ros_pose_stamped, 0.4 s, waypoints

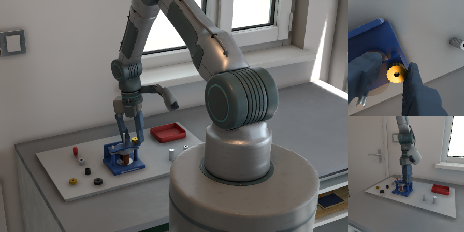R 602 -9 106, -9 -11 -99, -63 -77 14, 32. Base. Camera -915 680 977, 80 -43 -43, -47 -88 1
pose: {position: {x: 0.6021, y: -0.0086, z: 0.1063}, orientation: {x: 0.939, y: -0.336, z: -0.023, w: 0.066}}
gripper: {position: 0.0322}
base: {forward: 0.0000, left: 0.0000, turn_left: 0.000}

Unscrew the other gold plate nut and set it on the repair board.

pose: {position: {x: 0.5965, y: -0.0012, z: 0.1058}, orientation: {x: 0.741, y: -0.668, z: -0.046, w: 0.053}}
base: {forward: 0.0002, left: 0.0001, turn_left: 0.000}
